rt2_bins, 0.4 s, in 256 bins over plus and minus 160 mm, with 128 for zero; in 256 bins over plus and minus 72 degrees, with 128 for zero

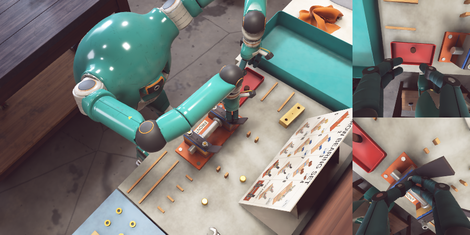R 468 50 107, -1 1 -100, 75 -66 -2, 0, tips 0 -7 143, 12 10 146, -12 7 145. L 419 238 142, -1 0 -100, -2 -100 0, 34, tips 0 26 145, 12 -25 146, -12 -25 147. Base. Camera 816 -483 1209, -39 32 -86, 76 64 -11

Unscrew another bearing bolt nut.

0 128 127 128 128 126 212 255 128 128 128 128 127 127 128 127 127 128 128 128 128 128 128 187 128 128 128 128 128 128 128 128 128 128 128 128
